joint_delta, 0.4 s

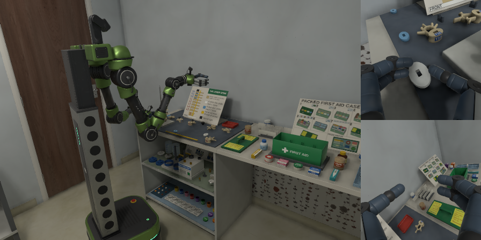R joints 0 11 139 3 -53 102, 618 -294 1245, 81 -58 -6, -58 -78 -25, 55, tips 0 -37 135, 12 35 135, -12 36 136. L joints 39 6 88 61 -97 11, 585 381 824, 86 -17 -47, -29 -94 -20, 27, tips 0 21 129, 12 -20 129, -12 -27 131. Torso joints 583. Base. Camera -383 -1523 1507, 50 80 -32, 83 -55 -6

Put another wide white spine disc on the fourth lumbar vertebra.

Rt500500500i500500500m500500500 L464523623445488692498t500499500i500499501m500505498 B500500500
